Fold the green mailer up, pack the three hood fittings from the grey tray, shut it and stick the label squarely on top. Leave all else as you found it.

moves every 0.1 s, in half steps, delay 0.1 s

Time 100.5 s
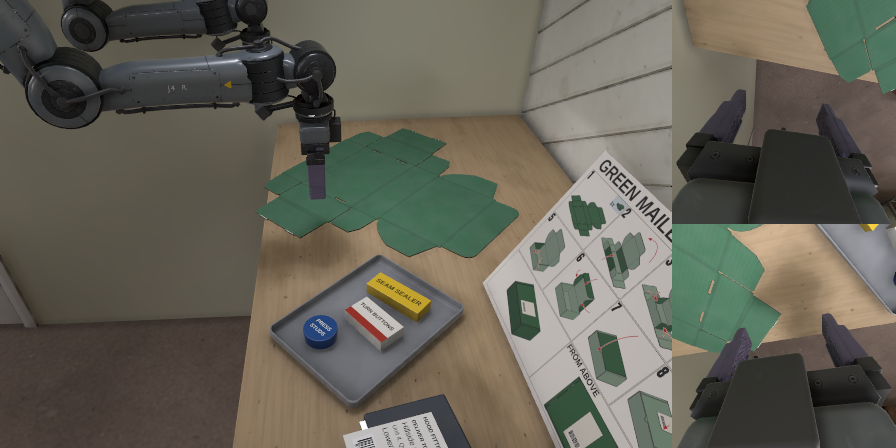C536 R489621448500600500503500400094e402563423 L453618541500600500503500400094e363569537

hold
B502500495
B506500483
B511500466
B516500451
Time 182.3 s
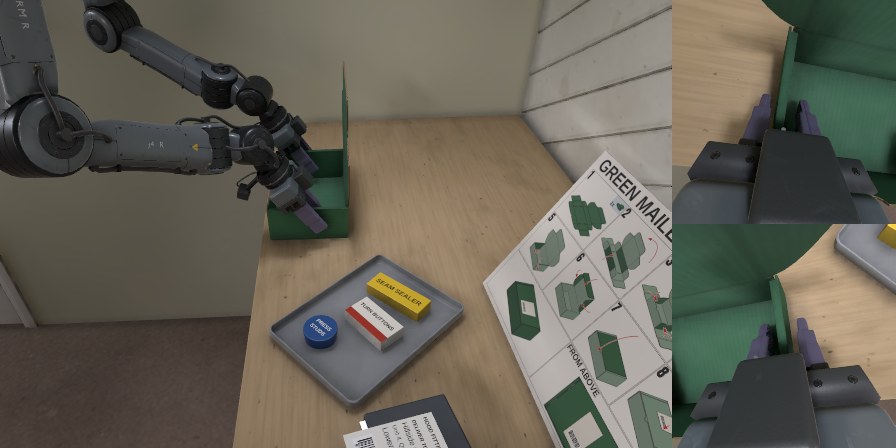C536 R490647452555583505503504400034e408564386 L484648510555584501501500400034e374571538

R499498502 L499498502
R498478499 L497478501500500500503
R496454499500500500506 L496454500500500500506
R495432496e503484467 L496430499
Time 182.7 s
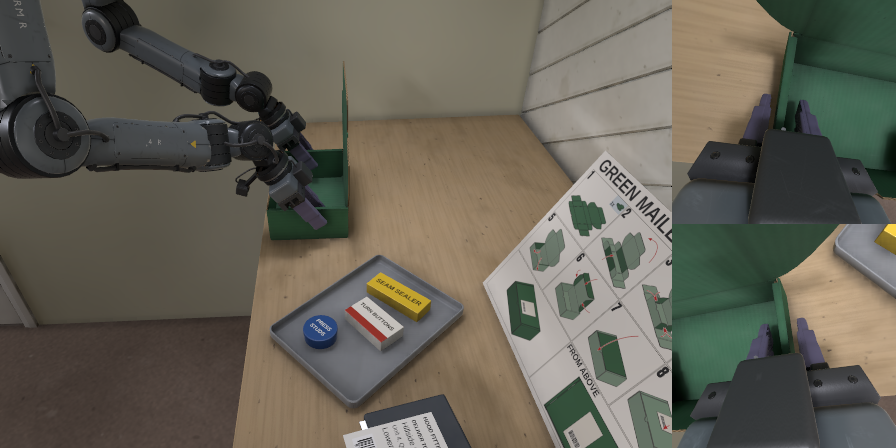C536 R489641452555583505503504400034e408563383 L483642510555583501501500400034e372571540

R495420491499502502522e503482465 L496416505499502502513
R493438474500520511500e492492484 L495420533500512504500
R488466456502540522529 L494434569501520507507
R483480446502550527500 L493460598501514509500
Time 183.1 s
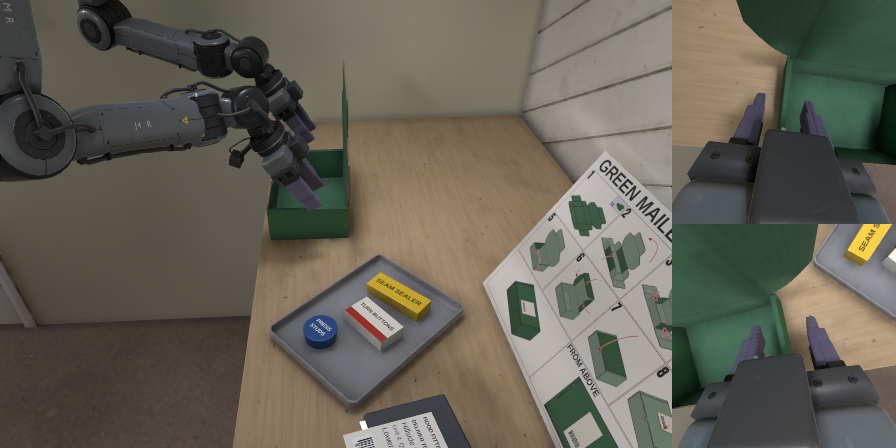C536 R487628446548588498487504401070e405561380 L482625518552585497493500400054e367570545

R486482434500550526506 L497484604501500509500
R494490413499534519500 L499498584499488508500
R500500399498516510500 L502502559500482504500
R502510389 L501506530501488503500
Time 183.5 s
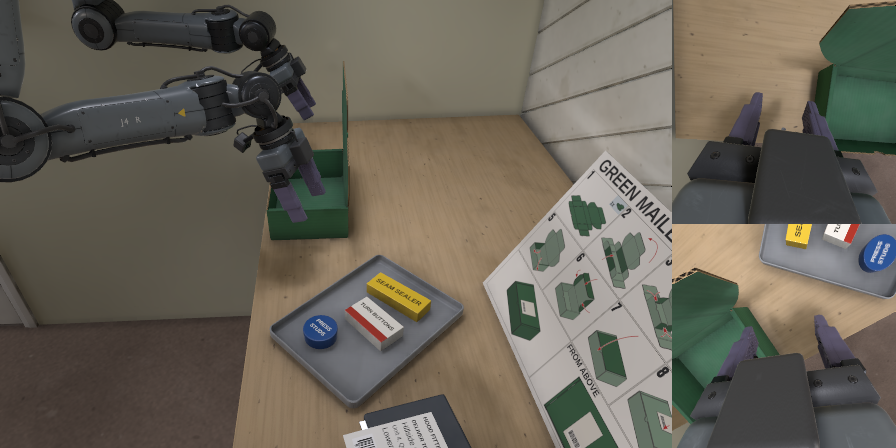C536 R485625428533594488462501407076e392563386 L482623536548588500499500400054e366570544

R506516388500498500500 L500504511502496501503
R511522388500490496500
R512528390500482494500 L500500500500500500500
R517536395499474493500e493508538
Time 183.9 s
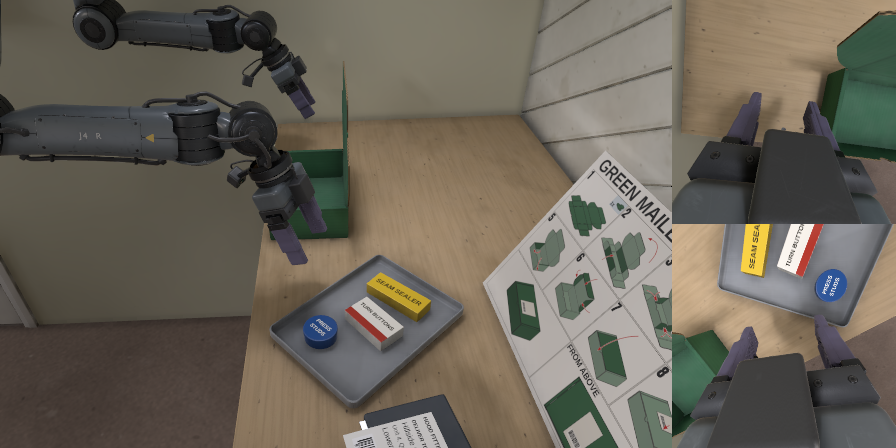C536 R487629406535593490467502405076e380565397 L482623538547588501501501400057e366570545

R517540403499470491500e514504502
R516534422501472492500e521500480
R512526449502476494500
R508514475501486496500
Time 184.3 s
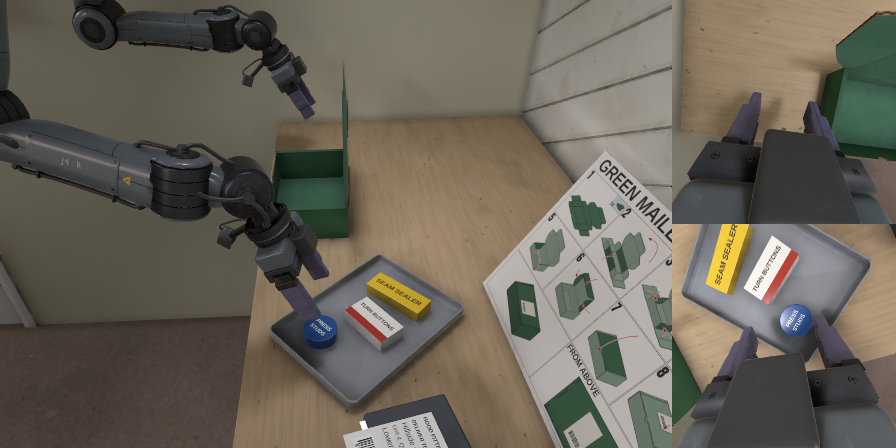C536 R490638386542591499490504401076e382566398 L482624537547588501501500400057e366570544

R503504493
hold
hold
hold
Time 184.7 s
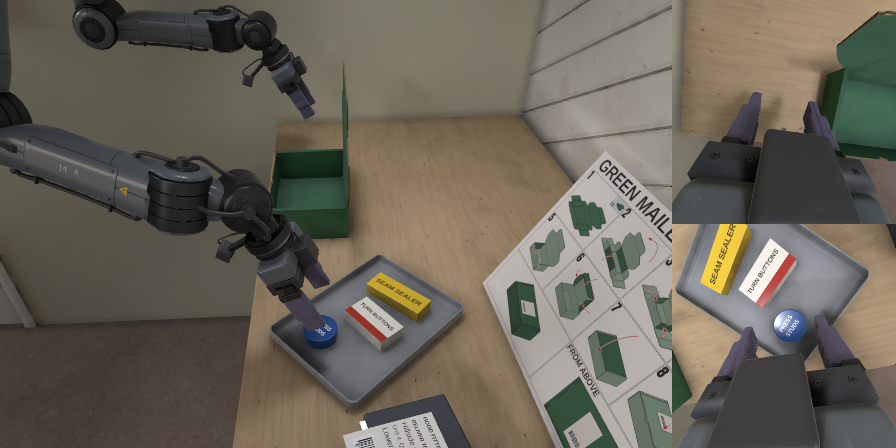C536 R490638385543590500492504400076e383566398 L482623538547588501501500400057e366570544

hold
R499502502 L502500501
L503500499
hold
L500500500
hold
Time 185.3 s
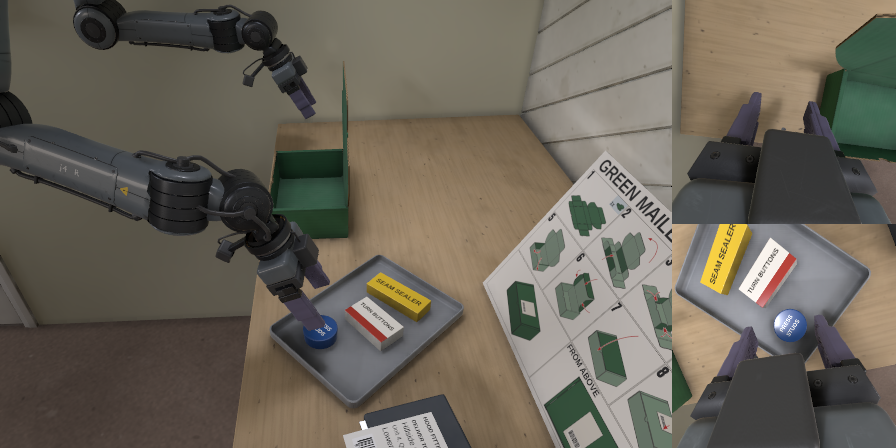C536 R490638386543590500492504400076e383566398 L483623538547588501501500400057e366570544

hold
R503524503
R505548504
R501550503
R499542502
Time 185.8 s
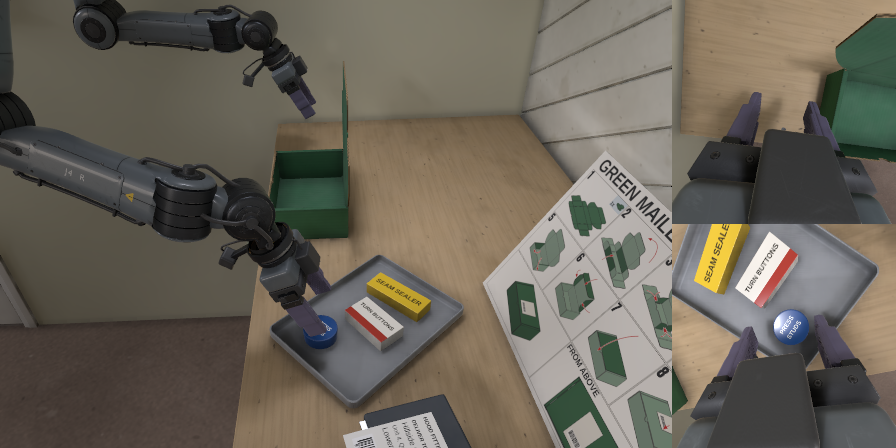C536 R491645386543591500492504400076e385566397 L483623538547588501501500400057e366570544

R498534499
R499526502
R499514502
hold
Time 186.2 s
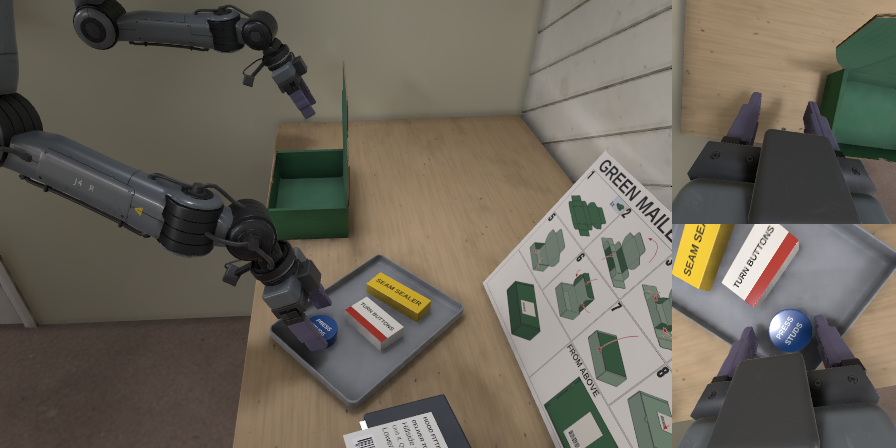C536 R491652387543590500492504400076e386566397 L483623538547588501501500400057e366570544

hold
R498500499500502500469
hold
R500500500
hold
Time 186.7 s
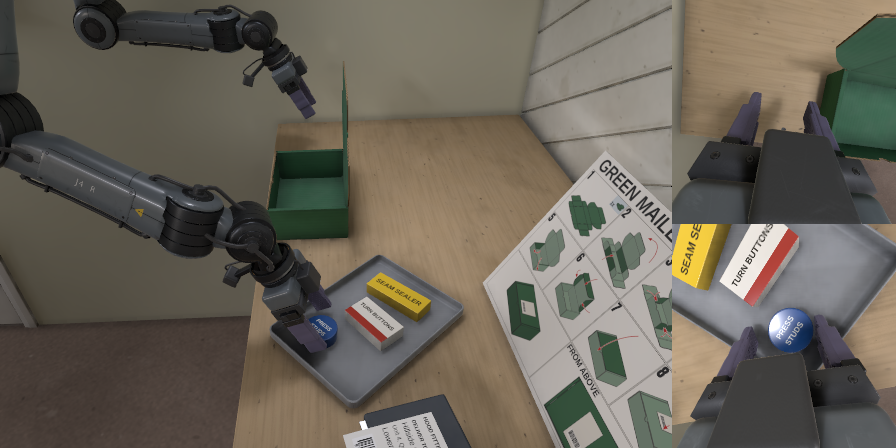C536 R490652387543590500491504400073e386566398 L482623538547588501501501400057e366570544

hold
hold
hold
hold
R501478498
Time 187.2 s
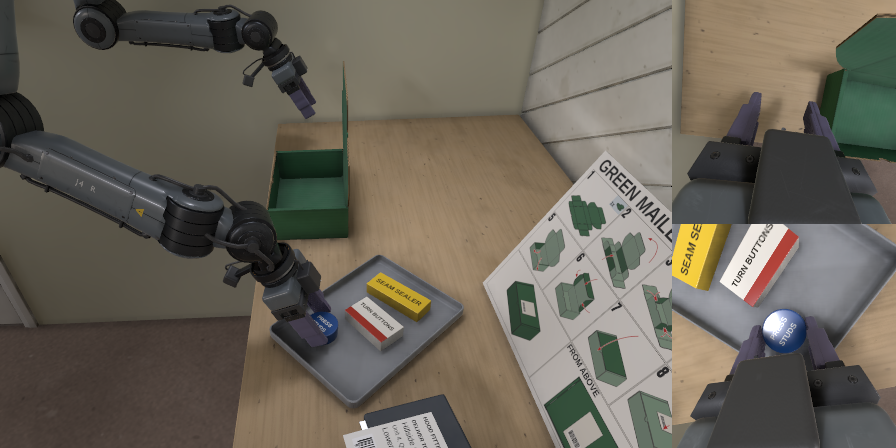C536 R491652387543590500491504400054e386566398 L482623538547588501501500400057e366570544

R502452501
R501430513500498500500
R497420533501498498500
R485430563500498496500
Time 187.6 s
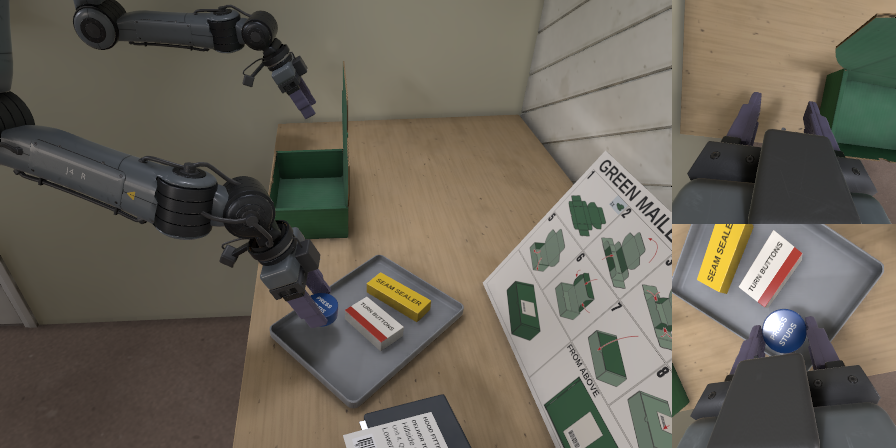C536 R490638390543590500492504400054e381566399 L483623537547588501501500400057e366570544

R475446589500494494500
R470460602501494492500
R473470605502494490500
R476478609501492492500
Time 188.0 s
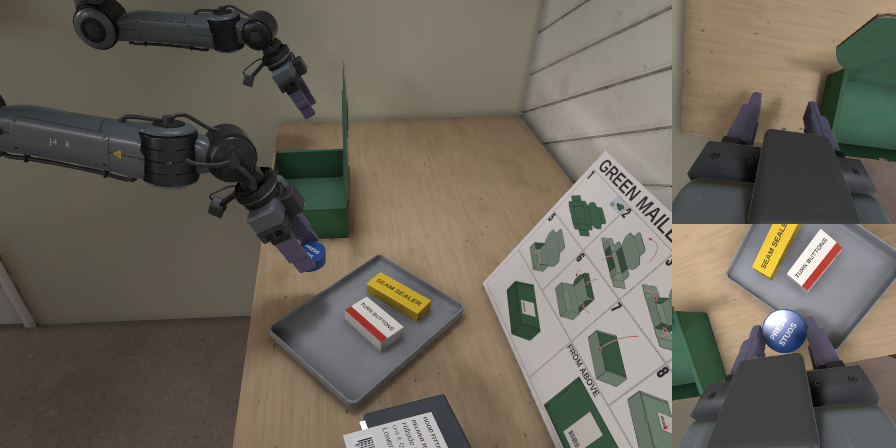C536 R485628411548587502497505400054e370563403 L482623538547588501501500400057e366570544

R484484610500492496500
R496490611500494500500
R512494610500496504500
R520496610500496506500
